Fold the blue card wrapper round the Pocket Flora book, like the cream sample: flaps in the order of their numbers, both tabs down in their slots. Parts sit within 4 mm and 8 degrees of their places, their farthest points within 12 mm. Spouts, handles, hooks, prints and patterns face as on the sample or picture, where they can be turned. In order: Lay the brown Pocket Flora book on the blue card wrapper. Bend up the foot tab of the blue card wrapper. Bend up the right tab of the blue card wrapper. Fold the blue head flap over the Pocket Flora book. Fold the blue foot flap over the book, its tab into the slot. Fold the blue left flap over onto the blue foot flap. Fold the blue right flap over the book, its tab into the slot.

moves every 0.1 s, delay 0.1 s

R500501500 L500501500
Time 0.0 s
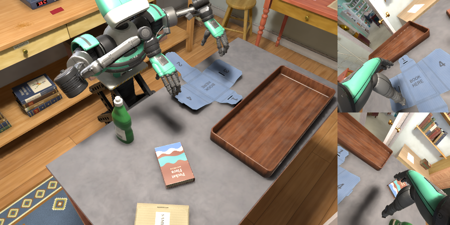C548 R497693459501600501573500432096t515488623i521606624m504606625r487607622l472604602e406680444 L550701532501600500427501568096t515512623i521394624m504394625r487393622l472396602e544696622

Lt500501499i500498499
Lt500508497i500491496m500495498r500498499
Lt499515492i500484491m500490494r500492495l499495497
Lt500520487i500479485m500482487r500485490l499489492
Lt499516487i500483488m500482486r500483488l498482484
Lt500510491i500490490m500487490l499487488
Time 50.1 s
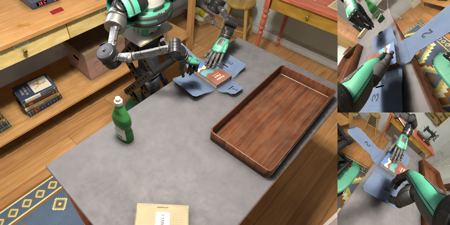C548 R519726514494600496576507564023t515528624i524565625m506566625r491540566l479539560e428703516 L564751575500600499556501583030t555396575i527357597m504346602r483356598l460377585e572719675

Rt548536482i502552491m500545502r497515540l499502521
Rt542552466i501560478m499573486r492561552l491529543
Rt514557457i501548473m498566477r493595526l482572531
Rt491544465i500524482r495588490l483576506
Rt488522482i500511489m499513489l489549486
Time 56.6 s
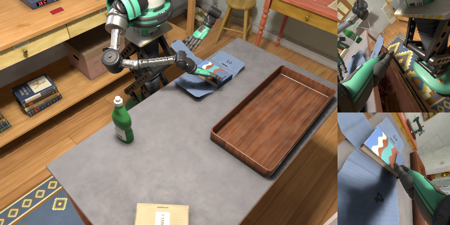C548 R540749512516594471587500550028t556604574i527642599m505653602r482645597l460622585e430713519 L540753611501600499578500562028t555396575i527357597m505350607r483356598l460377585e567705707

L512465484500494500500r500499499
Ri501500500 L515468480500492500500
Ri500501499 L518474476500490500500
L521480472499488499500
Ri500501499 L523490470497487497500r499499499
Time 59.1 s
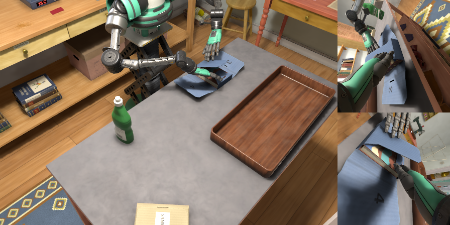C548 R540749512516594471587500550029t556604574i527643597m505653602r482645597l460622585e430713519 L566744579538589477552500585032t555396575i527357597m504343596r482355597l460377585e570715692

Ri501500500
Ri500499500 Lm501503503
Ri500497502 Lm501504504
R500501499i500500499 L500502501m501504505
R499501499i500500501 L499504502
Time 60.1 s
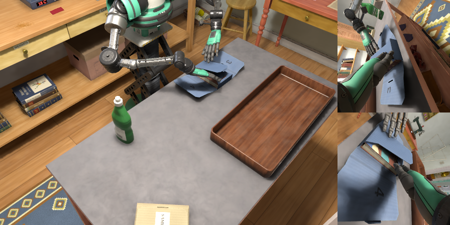C548 R537747508516595472586501551029t556604574i527643597m505653602r482645597l460622585e428711518 L565746579538589476552500585030t555396575i527357597m504348603r483355597l460377585e570715692

R508498478508490510500 L501503500
R518499477508492511500 L501503500m501500500
R528500476506496512500
R534503479503499512500 Lm502501500
R533507486501500510500
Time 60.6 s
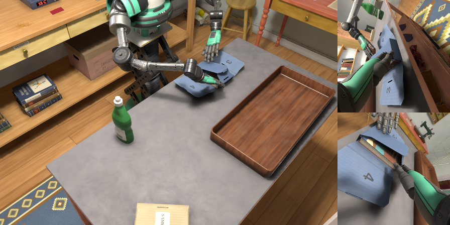C548 R541746499505599486578505562029t556604574i527643597m504653602r482645597l460622585e449708518 L565746579538589476552501585030t555396575i527357597m504347602r483355597l460377585e569715693

R527512496500501507500 Lm502501501
R518516508
R510516514 Lm502500501
R500511514 Lm502502502
R494505511
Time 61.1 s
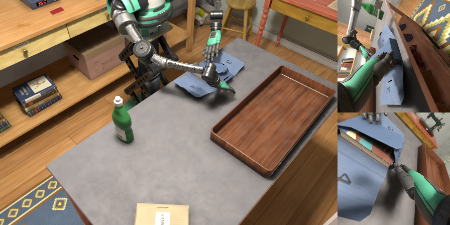C548 R555751498492599488577514562029t556604574i527643597m504653602r482645597l460622585e469704524 L565746579538589476552501585030t555396575i527357597m504346601r483355597l460377585e569715692

R493501508e486502493
R494500507e489499494 Lm502502502
R495499506 Lm502501502
R496499504
R498500502
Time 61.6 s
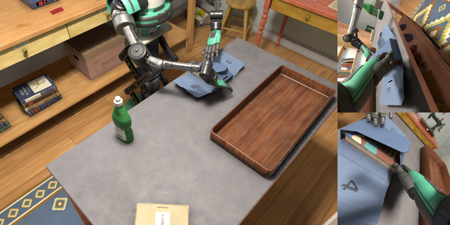C548 R552752502492599488577514562029t556604574i526643597m504653602r482645597l460622585e463706522 L565746579538589476552501585030t555396575i527357597m504347602r483355597l460377585e569715693

hold
hold
R501499499i502501500 L499500501
R503498497 L498497502
R505495495500499499500i502500500 L497493503
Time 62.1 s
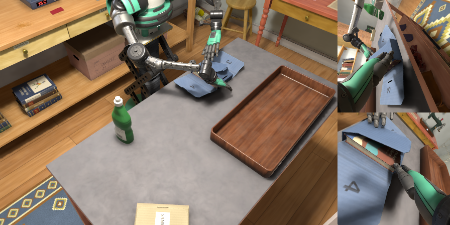C548 R551751503492599488577514562029t556604574i526643597m504653602r482645597l460622585e462706522 L565746580538589476552501585030t555396575i527357597m504346602r483355597l460377585e569715693

R505493494499500497500i501500500 L496489503
R502488496498502492500i500502498 L496488504m500501501
R498485498496504488500i500502498 L497490504
R495484501496505486500i500502497 L497493502m499500499
R493486504496504487500i500501499 Lm499499499
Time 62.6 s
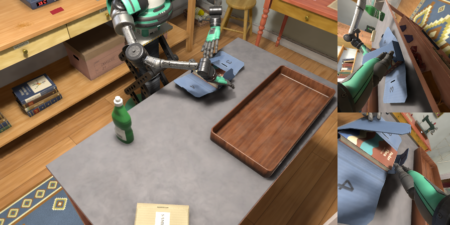C548 R554747500499599486579509560030t556604574i527644597m504653602r482645597l460622585e458706520 L564741581538590477552500585030t555396575i527357597m506348603r483355597l460377585e570713693

R489493509497502491500 L500500500
R485499515497501496500 Lm499499499
R483506518497500497500 L502503498
R482510519496500497500 L503506497
R484515516496500497500i500499501 L504508495
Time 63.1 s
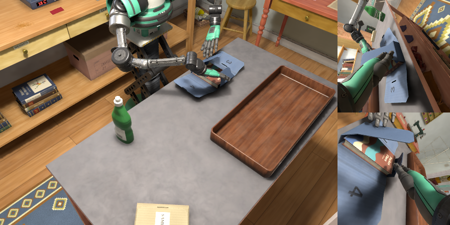C548 R549742504514597478583500556030t556604574i527645595m504653602r482645597l460622585e442710518 L563740581538589477552500585030t555396575i527357597m505347602r483355597l460377585e570713693

R489516511496500498500 L505509495
R495514505i500499501 L505510495
R498509502499500499500i500499500 L505511496
Ri500499501 L504511497
Ri500498502 L502509498
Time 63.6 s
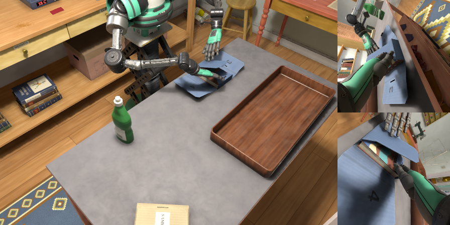C548 R543748510518594472583500556030t556604574i527645595m504653602r482645597l460622585e434712519 L565743579538590477552500585030t555396575i527357597m504346601r483355597l460377585e570715691

L501506498m500501501
Ri500497503 L501505499
Ri500497503 L501504499m500501501
Ri500497503 Lm500501502
Ri500497503
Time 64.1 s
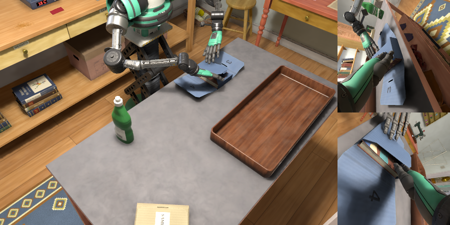C548 R543749510519594472583500555029t556604574i527643597m504653602r482645597l460622585e433713519 L567746578538589476552501585031t555396575i527356596m504346601r483355597l460377585e570716691

Ri500497503
Lm500502502
Lm500503503
L500502500m500502502
Rm500500499 Lm500501501
Ri500499502 L500503500m500501501
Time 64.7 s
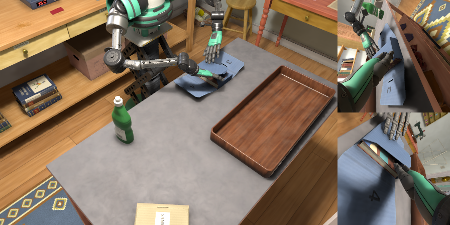C548 R543749510519594472583500555028t556604574i527641598m504653603r482645597l460622585e433713519 L566747578538589476552501585030t555396575i526357597m504346602r483355597l460377585e570716691

hold
R499500498i500499501m500501499 L500503500i501500501
R496499495500499501500i500501499 L500504501m501502502
R492496490
R489494485502499502500 L499503501i501502503
R491495482505497506500i501500500m500501499 L498502501i501503504
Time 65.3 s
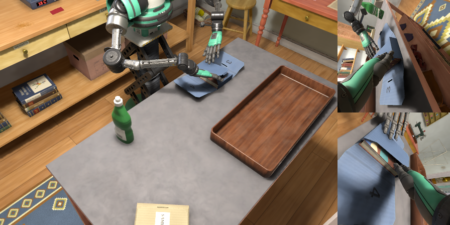C548 R542748509518594472583500556029t556604574i526643598m504653602r482645597l460622585e432712518 L566747578538589476552501585031t555396575i526356596m504346602r483355597l460377585e569716692

R498497480508495510500 L497502502
R511498478508495512500i500501499 L498503502i502503503m500499499
R523500477507496513500 L499504502i503499498
R531502479504498512500
R533504482502500511500 Li504498497
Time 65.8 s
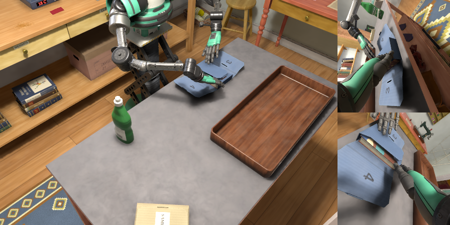C548 R543746498504599486578506562030t556604574i527644597m504654601r482645597l460622585e448708518 L565747579538590476552501586029t555396575i525358599m504347602r483355597l460377585e569716692

R528509493500501508500 Li504499497
R522514506500501504500 Li504499497
R512516512 Li503499497
R504513514499500500500 Li503499497
R498508513 Li503499496
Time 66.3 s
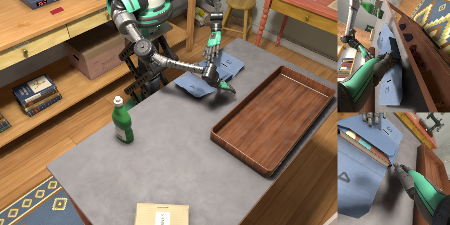C548 R555750497492599489577513562030t556604574i527644596m504654601r482645597l460622585e470702525 L566748579538590476552501586030t555396575i527357598m504347602r483355597l460377585e569716692

R494503510e486503494 Li503499495
R493500507e486500493 Li503500497
R493499506 Li502501498
R495500505 Li501500498
Li501500499
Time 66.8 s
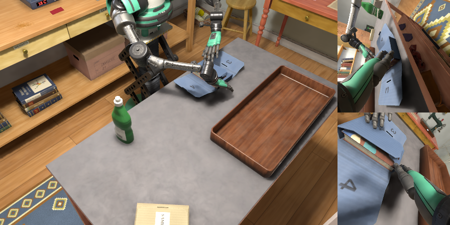C548 R552752502492599488577514562030t556604574i527644596m504654601r482645597l460622585e464705522 L565748579538590476552501585031t555396575i529356593m504346602r483355597l460377585e569716692

R500500501 Li499500502
L500501500i498501504
Li498501504
Li498501503m502500501
hold
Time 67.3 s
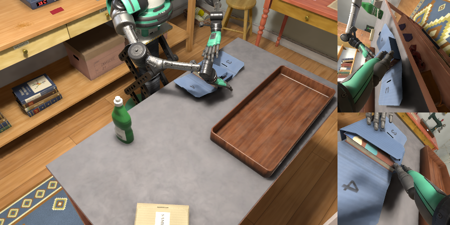C548 R552751502492599488577514562030t556604574i527644596m504654601r482645597l460622585e463705522 L565748579538590476552501585031t555396575i528356594m503346601r483355597l460377585e569716692

Li499501503m502501501
Lm502501501
Li500502503
Li500503503m502500500
Li500503504
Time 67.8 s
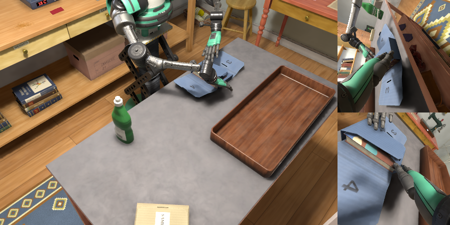C548 R552751502492599488577514562030t556604574i526644596m504654601r482645597l460622585e463705522 L565748579538590476552501585031t555396575i526356596m505346602r483355597l460377585e569716693

Li501502502
L500503500
R501501499 L500504501i501503503m501500499
L499504501i502501501
R501501499 L499504501i502502502m500501500
L499504502
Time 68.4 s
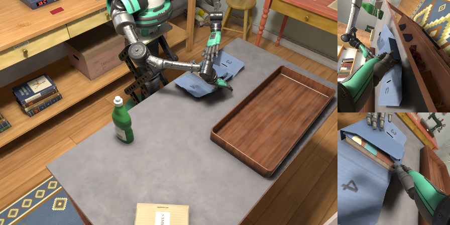C548 R552751502492599488577514562030t556604574i527644596m504654601r482645597l460622585e463705522 L565748579538589476552501585031t555396575i525356596m506346601r483355597l460377585e569716693

L499504502m499500501
Li503503503
L499503501
hold
hold
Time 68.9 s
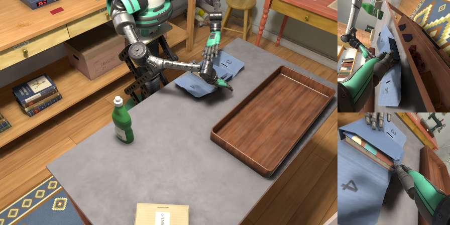C548 R552751502492599488577514562030t556604574i527644596m504654601r482645597l460622585e463705522 L564748580538589476552501585031t555396575i526356596m505346602r483355597l460377585e569716693

Li503503504
hold
Li504503504
L500504501
L500505501i503502502
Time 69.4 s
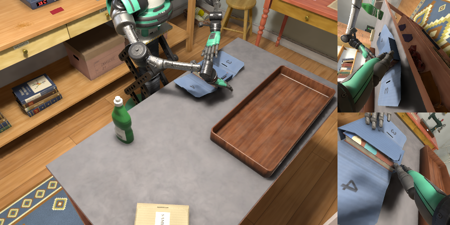C548 R552751502492599488577514562030t556604574i527644596m504654601r482645597l460622585e463705522 L564748580537589476552501585031t555396575i527356597m505346602r483355597l460377585e569716693

R499501500 L500505501i503503503
R499501501 L500505501
Li503503503
hold
R499502500 L501505500
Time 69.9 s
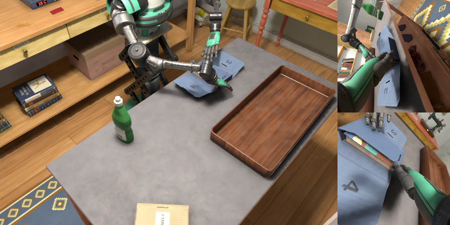C548 R552751502492599488577514562030t556604574i527644596m504654601r482645597l460622585e463705522 L564749580537589475552502585031t555396575i527356596m505346602r483355597l460377585e569716694

Li502504504
R499501501
R499501501
L501505500
hold
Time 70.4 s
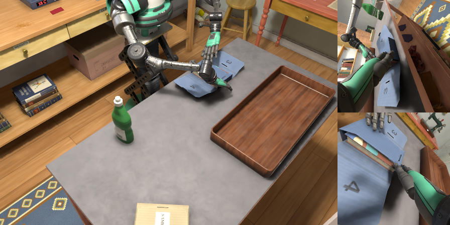C548 R551751503492599488577514562030t556604574i527644596m504654601r482645597l460622585e462706522 L564749580537590475552502585031t555396575i527356596m505346602r483355597l460377585e569716694

R500501500 L501505500i503504505
hold
R499502500 L501505500
Li503505506
Li503505505
Li503506506
hold
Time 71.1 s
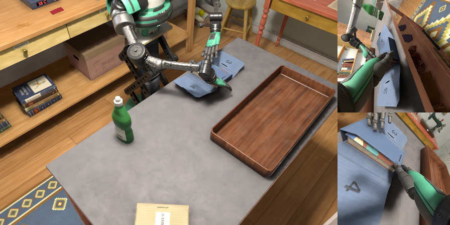C548 R551751503492599488577514562030t556604574i526644596m504654601r482645597l460622585e462706522 L564749580537589475552503585031t555396575i527356596m505346602r483355597l460377585e569716694

hold
Ri501499501 L501506500
R500501500 L502508500
R499501501 L502508499
Ri502499500
R501502499 L501505500
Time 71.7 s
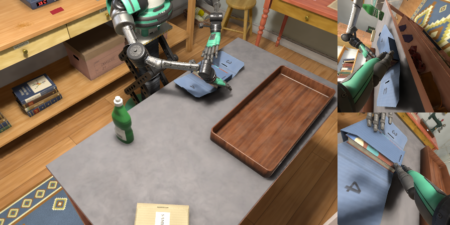C548 R551751503492599488577514562029t556604574i526643597m504654601r482645597l460622585e462706522 L565750579536589474553503585031t555396575i527355595m505346602r483355597l460377585e568716694

R503501497 L501501501i503507507
R506498494 L501494502
R508493492i500500501 L504488503504500499500i503506507
R507483493i499500501 L516488509505501502500
R502475498500500500500i499501500 L529492516506502506500i499499499
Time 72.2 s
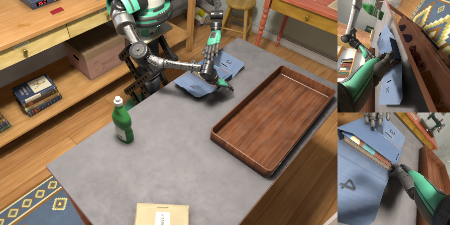C548 R553749501492599488577514562029t556604574i528643597m504654601r482645597l460622585e465704522 L566746580536590477553500585028t555396575i529361602m505346602r483355597l460377585e569715693

R490477508501500499500 L539496522507502509500i498496495
R477487517503500498500 L544499524507502510500i497495495
R466498524505500498500 L546500524507503511500
R460504529506500498500e449513490 L546501524508503511500i499499499
R458507531506501497500e446510493 L547501524508503511500
